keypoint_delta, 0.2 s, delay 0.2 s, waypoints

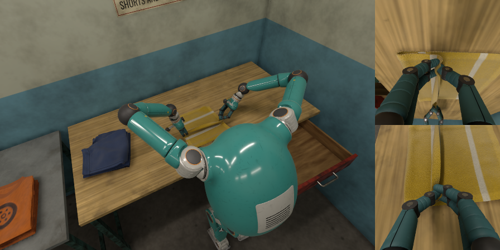R 146 1012 978, -57 77 -28, -44 0 90, 0, tips 0 -2 145, 12 0 145, -12 9 148. L -101 1009 861, 24 96 11, -44 0 90, 0, tips 0 6 146, 12 -4 148, -12 -5 147. Base. Camera 1871, -6 73 68, 100 8 0

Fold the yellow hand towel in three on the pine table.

R497529510500500502500500502t500522486i500487493m500479490 L493529509501499501501500501t500475485i500520489m500520489 B500500500
